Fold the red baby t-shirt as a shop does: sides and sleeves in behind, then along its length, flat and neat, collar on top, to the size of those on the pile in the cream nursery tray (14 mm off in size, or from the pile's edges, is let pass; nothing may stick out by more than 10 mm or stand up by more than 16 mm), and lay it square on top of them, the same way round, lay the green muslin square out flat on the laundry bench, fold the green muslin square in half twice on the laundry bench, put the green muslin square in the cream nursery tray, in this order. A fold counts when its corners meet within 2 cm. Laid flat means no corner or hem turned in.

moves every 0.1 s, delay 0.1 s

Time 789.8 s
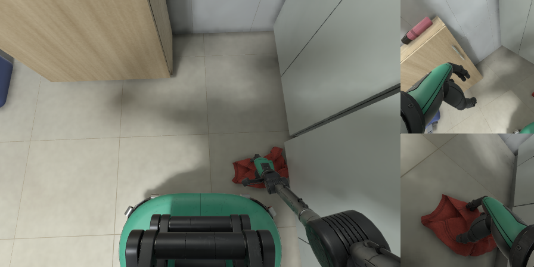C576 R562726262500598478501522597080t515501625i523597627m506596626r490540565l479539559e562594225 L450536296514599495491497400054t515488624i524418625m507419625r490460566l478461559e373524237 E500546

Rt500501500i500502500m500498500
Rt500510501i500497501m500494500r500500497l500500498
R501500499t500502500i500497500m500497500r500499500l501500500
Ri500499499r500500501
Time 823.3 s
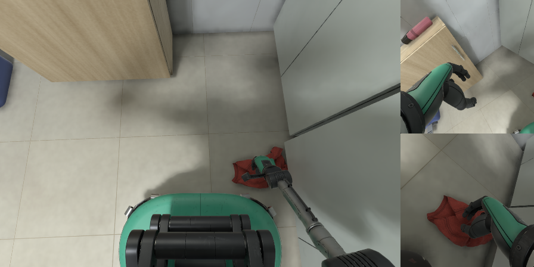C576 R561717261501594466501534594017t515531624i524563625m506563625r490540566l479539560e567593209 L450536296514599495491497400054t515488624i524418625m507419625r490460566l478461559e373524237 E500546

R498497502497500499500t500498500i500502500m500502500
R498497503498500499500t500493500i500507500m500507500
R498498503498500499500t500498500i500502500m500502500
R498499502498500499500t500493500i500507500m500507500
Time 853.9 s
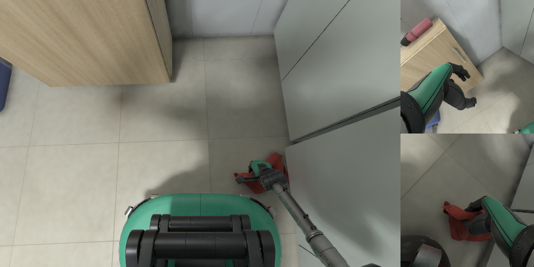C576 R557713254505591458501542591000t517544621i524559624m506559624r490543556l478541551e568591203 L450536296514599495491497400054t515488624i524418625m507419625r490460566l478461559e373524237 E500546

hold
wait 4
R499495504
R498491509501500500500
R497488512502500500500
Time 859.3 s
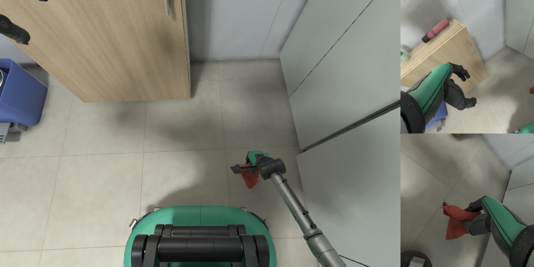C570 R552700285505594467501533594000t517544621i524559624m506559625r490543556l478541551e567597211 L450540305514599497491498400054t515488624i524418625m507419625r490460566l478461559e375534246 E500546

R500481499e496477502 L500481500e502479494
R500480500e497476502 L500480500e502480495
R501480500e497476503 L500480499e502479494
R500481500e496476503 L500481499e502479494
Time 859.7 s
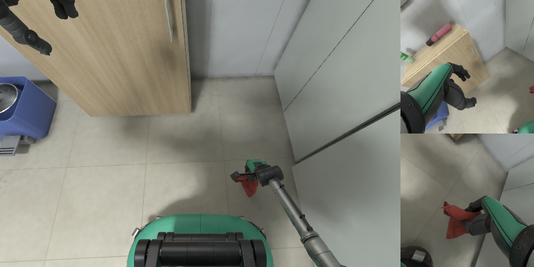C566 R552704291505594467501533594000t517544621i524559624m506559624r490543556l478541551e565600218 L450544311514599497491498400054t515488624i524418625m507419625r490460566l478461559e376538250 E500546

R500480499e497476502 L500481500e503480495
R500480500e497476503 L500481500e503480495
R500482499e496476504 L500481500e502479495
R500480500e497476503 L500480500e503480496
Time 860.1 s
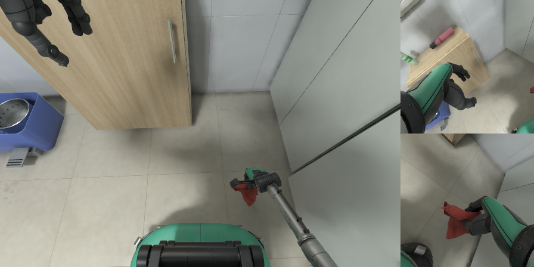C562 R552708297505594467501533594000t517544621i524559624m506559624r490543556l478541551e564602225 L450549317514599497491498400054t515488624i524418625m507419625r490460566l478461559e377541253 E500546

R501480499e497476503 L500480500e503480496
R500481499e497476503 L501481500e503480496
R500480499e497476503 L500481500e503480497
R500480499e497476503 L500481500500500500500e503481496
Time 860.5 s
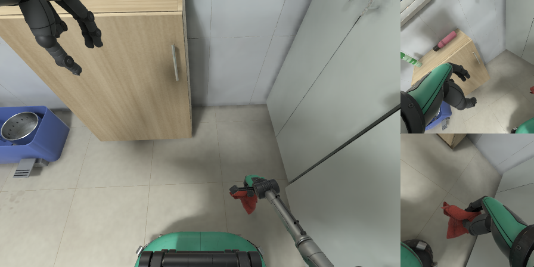C559 R552711302505594467501533594000t517544621i524559624m506559625r490543556l478541551e562603232 L450552323514599497491498400054t515488624i524418625m507419625r490460566l478461559e378544257 E500546

R500481499e496476504 L500481500e503480496
R500481499e496476504 L500481500e503481497
R500481499e497476504 L500481500500500500500e503481497
R500480499e497476504 L500481501e504481498
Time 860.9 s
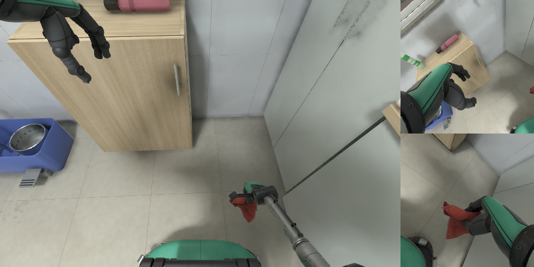C556 R552714307505594467501533594000t517544621i524559624m506559624r490543556l478541551e561604238 L450555328514599497491498400054t515488624i524418625m507419625r490460566l478461559e380547261 E500546

R500480499e497476504 L500480501e504482498
R501482498499500499500e496475505 L500482500499500500500e504482497
R500485498e495475510 L500486500e503483496
R500489499e495478511 L500490501e502487496
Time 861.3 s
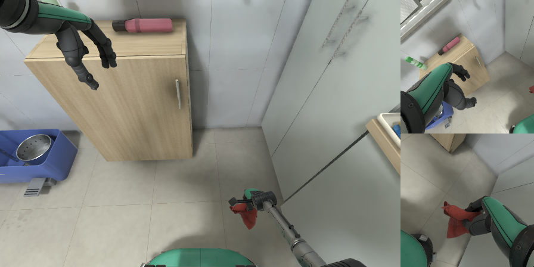C553 R552717311505594466501534594000t517544621i524559624m506559624r490543556l478541551e559604245 L450558333514599495491497400054t515488624i524418625m507419625r490460566l478461559e381550264 E500546

R500495499e497488507 L500495501e502495498
R500499498e499497501 Le502501500
Re500502498
hold
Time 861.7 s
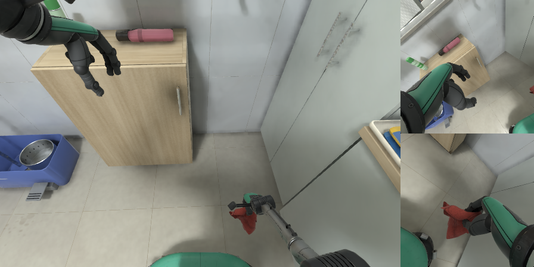C552 R552720312506594466501534594000t517544621i524559624m506559624r490543556l478541551e558602250 L450561335514599495491496400054t515488624i524418625m507419625r490460566l478461559e382551265 E500546

hold
hold
hold
hold
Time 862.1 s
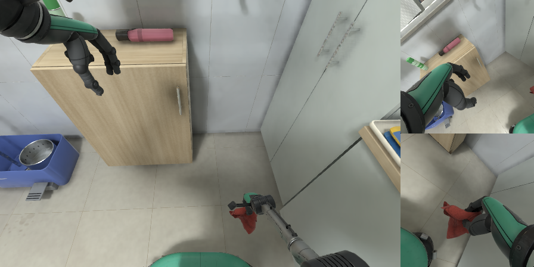C552 R552720312506594466501534594000t517544621i524559624m506559624r490543556l478541551e558602250 L450560335514599495491497400054t515488624i524418625m507419625r490460566l478461559e382551265 E500546

hold
hold
hold
hold
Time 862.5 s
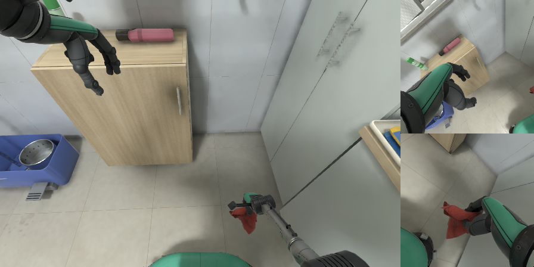C552 R552719312506594466501534594000t517544621i524559624m506559624r490543556l478541551e558602250 L450560335514599495491497400054t515488624i524418625m507419625r490460566l478461559e382551265 E500546

hold
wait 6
R498492503501499501500
R497485506501499502500
R496481508502499502500
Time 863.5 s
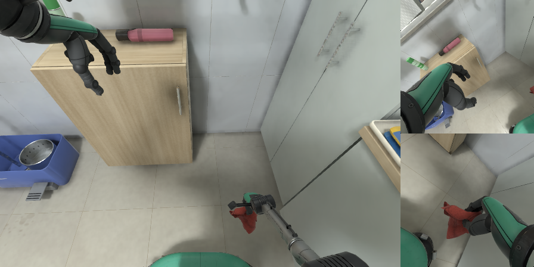C552 R551718312505594467500533594000t517544621i524559624m506559624r490543556l478541551e558603248 L450560335514599495491497400054t515488624i524418625m507419625r490460566l478461559e382551265 E500546

R496479509503499502500
R496477509502498502500e514501487
R496476509502498502500e520500491
R495474510503498503500e520499492
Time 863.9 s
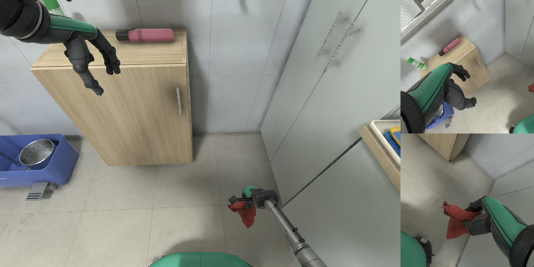C552 R550709316503595470497530595000t517544621i524559624m506559624r490543556l478541551e562604242 L450560335514599495491497400054t515488624i524418625m507419625r490460566l478461559e382551265 E500546

R494472510503498503500e515498492
R494469511503499503500
R494468511503499503500
R494467511503498503500
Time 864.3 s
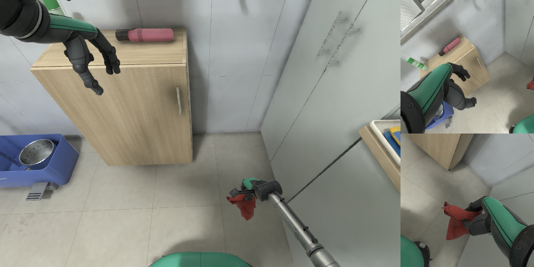C552 R547697321500597475494525597000t517544621i524559624m506559624r490543556l478541551e569603238 L450560335514599495491497400054t515488624i524418625m507419625r490460566l478461559e382551265 E500546

R494465512503497503500 L500500500
R493463512504497503500
R493461512504498503500
R493459511504498504500
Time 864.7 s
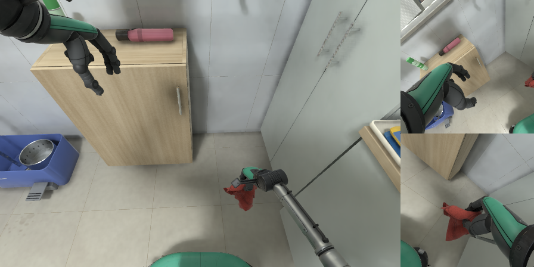C552 R544682326497598480489519598000t517544621i524559624m506559624r490543556l478541551e573603235 L450560335514599495491497400054t515488624i524418625m507419625r490460566l478461559e382551265 E500546

R493458511504498504500
R492456511505498503500
R491455511506499503500
R493462509505500502500
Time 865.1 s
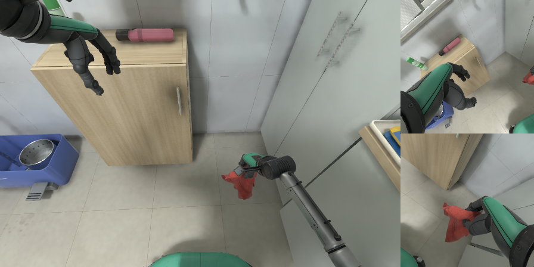C552 R541663331492599487485511598000t517545621i524559624m506559625r490543556l478541551e576602234 L450560335514599495491497400054t515488624i524418625m507419625r490460566l478461559e382551265 E500546

R495470507504500502500
R496474506504499502500
R496474505504499502500
R495473505503499501500
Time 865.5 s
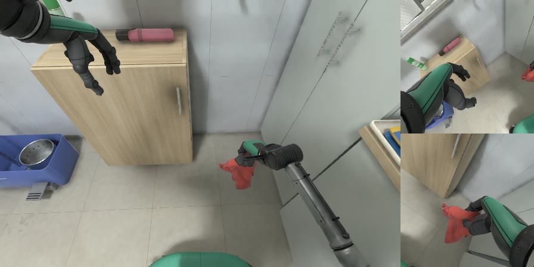C552 R538649335489599495484504599000t517545621i524559624m506559625r490543556l478541551e577601234 L450560335514599495491497400054t515488624i524418625m507419625r490460566l478461559e382551265 E500546

R495473506503500501500
R495473506504500502500
R495473506504500502500
R495472505503499502500
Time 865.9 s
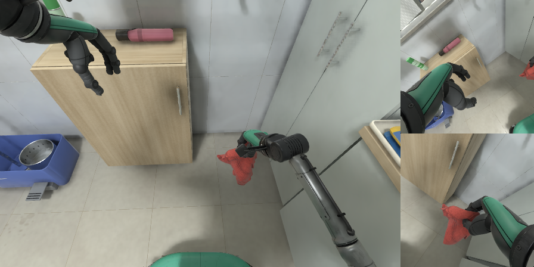C552 R536637338487599500484498599000t517545621i524559624m506559625r490543556l478541551e577601235 L450560335514599495491497400054t515488624i524418625m507419625r490460566l478461559e382551265 E500546

R495472505503499502500
R496472505504500501500
R495472505504500501500
R495472505504499502500
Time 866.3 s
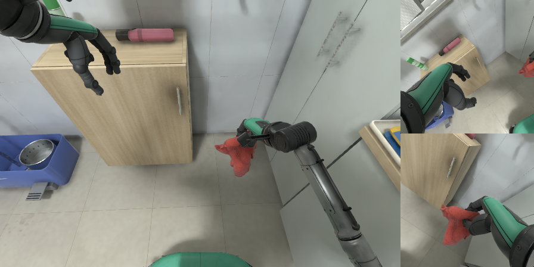C552 R534625340485599505483492598000t517545621i524559624m506559625r490543556l478541551e577601238 L450560335514599495491497400054t515488624i524418625m507419625r490460566l478461559e382551265 E500546

R496472504504499502500
R497473504503500501500
R496473504503500501500i498489496
R496473504504500502500
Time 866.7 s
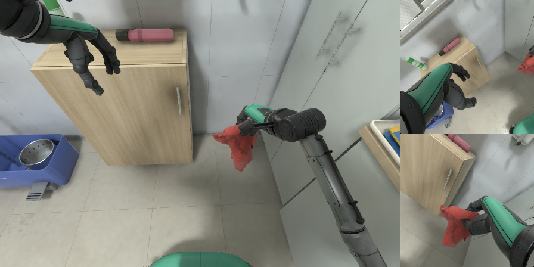C552 R532613342483598511483486598000t517545621i524559624m506559625r490543556l478541551e577601241 L450560335514599495491497400054t515488624i524418625m507419625r490460566l478461559e382551265 E500546

R497473504504499502500
R497473503504499502500t501516493m499490495
R497472503504500501500
R496464503505500502500
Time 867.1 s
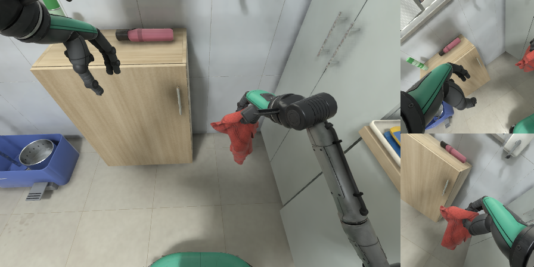C552 R530601344480597516483480596000t517545621i524558625m506558625r490543556l478541551e577600245 L450560335514599495491497400054t515488624i524418625m507419625r490460566l478461559e382551265 E500546

R496456504507499503500
R496453504508499502500
R496453503508499502500
R496454503508499502500
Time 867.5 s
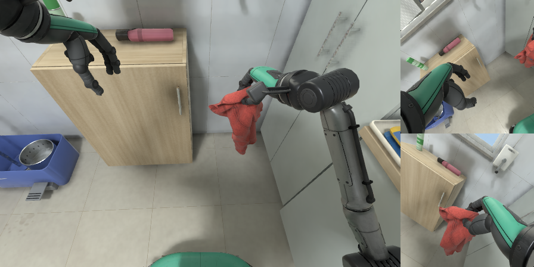C552 R528583346477594526483470594000t517545621i524559625m505559625r490543556l478541551e576598253 L450560335514599495491497400054t515488624i524418625m507419625r490460566l478461559e382551265 E500546

R496455503508499502500
R497457503508499502500
R497458502507499502500
R497460502507499502500m500489495
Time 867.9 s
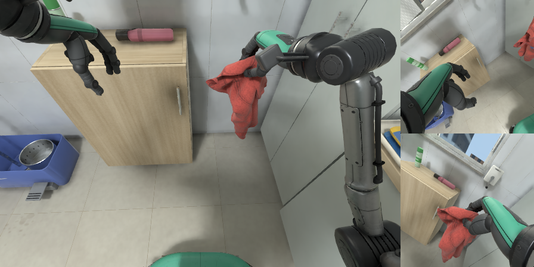C552 R526563348474589536482459589000t517545621i524559625m505558625r490543556l478541551e574595262 L450560335514599495491497400054t515488624i524418625m507419625r490460566l478461559e382551265 E500546

R497461502507499502500
R498463502507500502500
R498464501507500502500
R498466501507499502500
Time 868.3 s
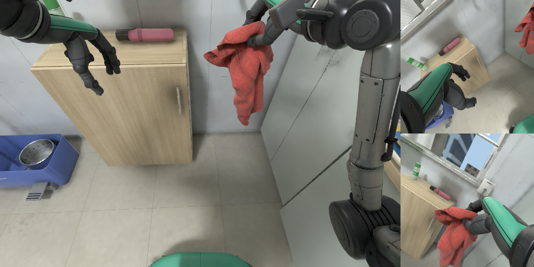C552 R525546349471584545483449584000t517545621i524559625m505558625r490543556l478541551e572590272 L450560335514599495491497400054t515488624i524418625m507419625r490460566l478461559e382551265 E500546

R499468501507499502500
R499470501506499502500
R499472500505499502500
R500474500505500502500
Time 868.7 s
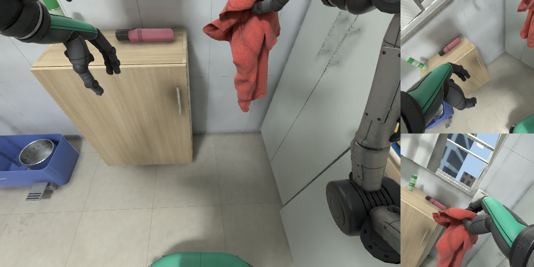C552 R524532350468579553483441579000t517545621i524559625m505558625r490543556l478541551e571585279 L450560335514599495491497400054t515488624i524418625m507419625r490460566l478461559e382551265 E500546

R500475500505500501500
R500477499505500501500
R500481499504500501500
R500489500503500501500
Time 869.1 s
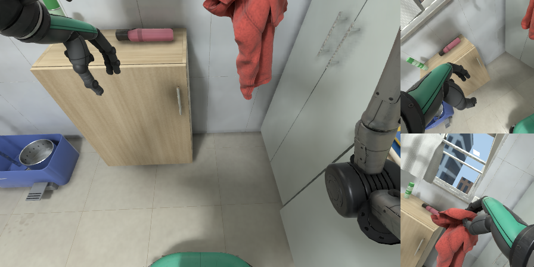C552 R524521350466574558484435574000t517546621i524559625m505558625r490543556l478541551e570580285 L450560335514599495491497400054t515488624i524418625m507419625r490460566l478461559e382551265 E500546

R500496500
hold
hold
hold
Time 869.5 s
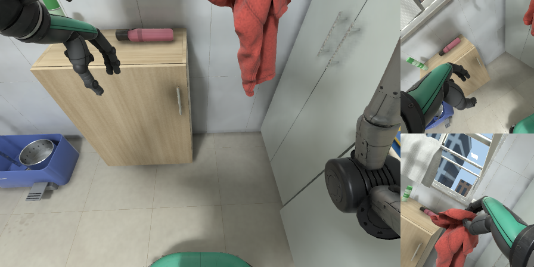C552 R524518350466572560485433573000t517546621i524559625m505558625r490543556l478541551e570578286 L450560335514599495491497400054t515488624i524418625m507419625r490460566l478461559e382551265 E500546

hold
hold
hold
hold
Re506497501
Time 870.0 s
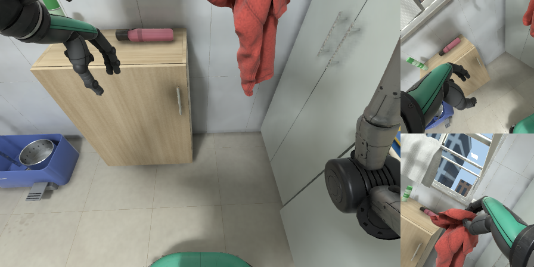C552 R524518350466572560485433573000t517546621i524559625m505558625r490543556l478541551e570579285 L450560335514599495491497400054t515488624i524418625m507419625r490460566l478461559e382551265 E500546

Re525491500
Re540484498
R501499500500499500500e543480495
Re541477494
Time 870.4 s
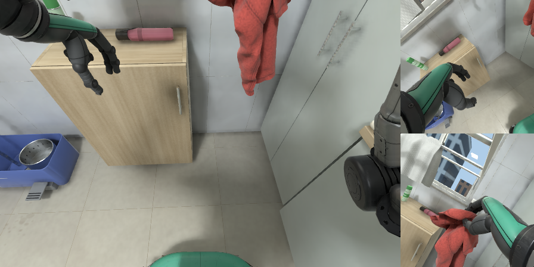C552 R524518350466573560485433573000t517546621i524559625m505558625r490543556l478541551e579575285 L450560335514599495491497400054t515488624i524418625m507419625r490460566l478461559e382551265 E500546

Re540475492
R499500499e537473491
Re534471490
Re531470489
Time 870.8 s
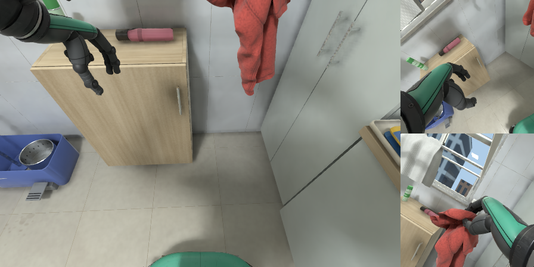C552 R524518350466573560484433573000t517546621i524559625m505558625r490543556l478541551e596564282 L450560335514599495491497400054t515488624i524418625m507419625r490460566l478461559e382551265 E500546

R501500500e527469489
Re523471489
Re514481492
hold
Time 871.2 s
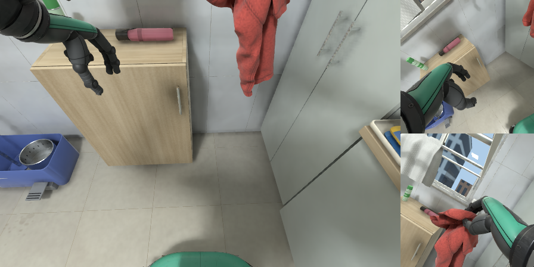C552 R524518350466573560484433573000t517546621i524559625m505558625r490543556l478541551e608551277 L450560335514599495491497400054t515488624i524418625m507419625r490460566l478461559e382551265 E500546

hold
hold
hold
hold
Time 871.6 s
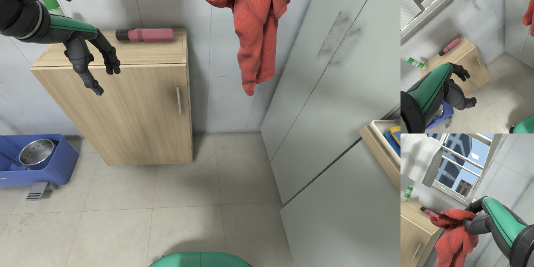C552 R524518350466572560484433572000t517546621i524559625m505558625r490543556l478541551e610549277 L450560335514599495491497400054t515488624i524418625m507419625r490460566l478461559e382551265 E500546

hold
hold
hold
hold
B500500498
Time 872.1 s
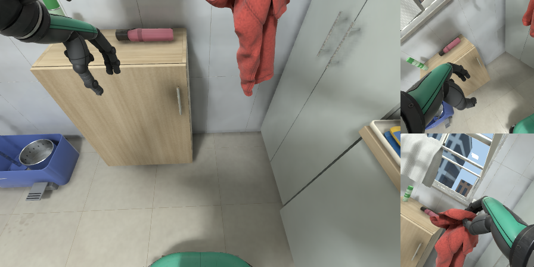C552 R524518350466573560484433572000t517546621i524559625m505558625r490543556l478541551e610549277 L450560335514599495491497400054t515488624i524418625m507419625r490460566l478461559e382551265 E500546

B499499493
B497498486
B496497479
R502499498500500500500 B495496473
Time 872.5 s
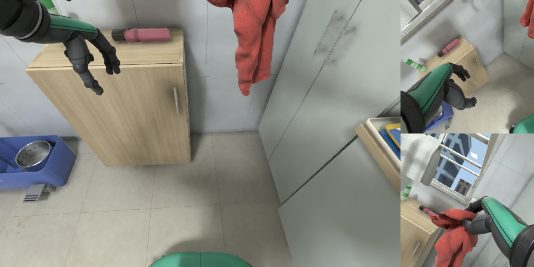C552 R524518350466573560484433573000t517546621i524559625m505558625r490543556l478541551e610549276 L450560335514599495491497400054t515488624i524418625m507419625r490460566l478461559e383551264 E500546

B493496466
B491495459
B491494453
B490493448
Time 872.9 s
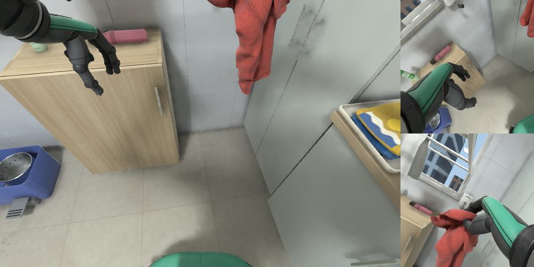C552 R524518350466573559484433573000t517546621i524559625m505558625r490543556l478541551e610549276 L450560335514599495491497400054t515488624i524418625m507419625r490460566l478461559e382551264 E500546

B488493443
R500500500 B487493438
B487492433
B486491429
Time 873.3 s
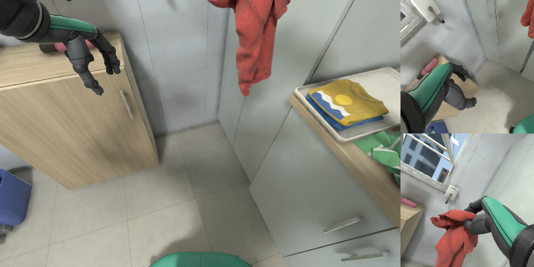C552 R524518350466573559484433573000t517546621i524559625m505558625r490543556l478541551e609549276 L450560335514599495491497400054t515488624i524418625m507419625r490460566l478461559e382551265 E500546

B485491425
B484491422
B484491420
B483490419
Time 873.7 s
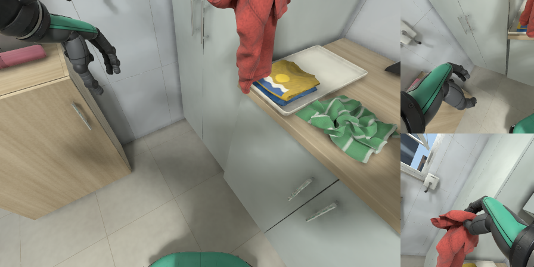C552 R524518350466573559484433573000t516546621i524558625m505558625r490543556l478541551e609549276 L450560335514599495491496400054t515488624i524418625m507419625r490460566l478461559e382551264 E500546

B483490417
B483490416
B483490416
B483490417
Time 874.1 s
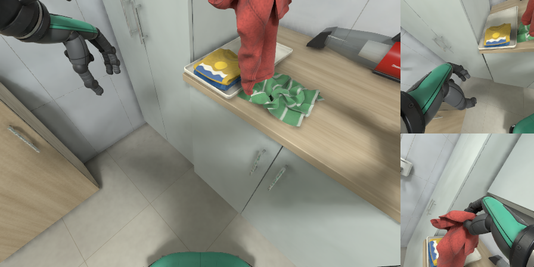C552 R524518350466573559484433573000t516546621i524558625m505558625r490543556l478541551e609549277 L450560335514599495491497400054t515488624i524418625m507419625r490460566l478461559e382551265 E500546

B483491418
B484491420
B484491422
B485491425
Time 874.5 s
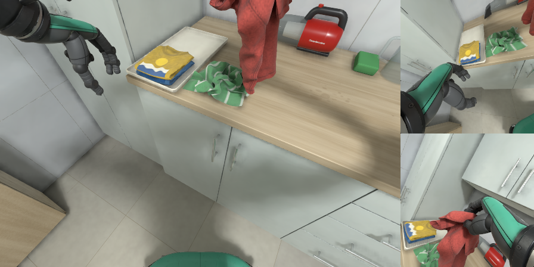C552 R524518350465573559484433573000t516546621i524558625m505558625r490543556l478541551e609549277 L450560335514599495491497400054t515488624i524418625m507419625r490460566l478461559e382551265 E500546

B486491428
B486492432
B487492436
B488493441
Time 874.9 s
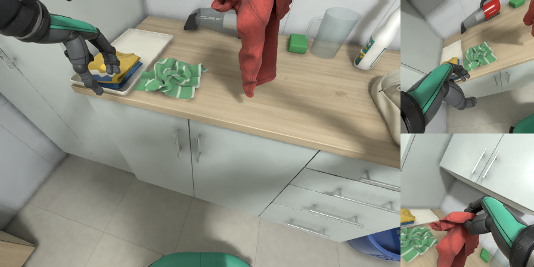C552 R524518350465573559484433573000t516546621i524558625m505558625r490543556l478541551e609549276 L450560335514599495491496400054t515488624i524418625m507419625r490460566l478461559e382551265 E500546

B489494447
B491494452
B492494458
B493495465
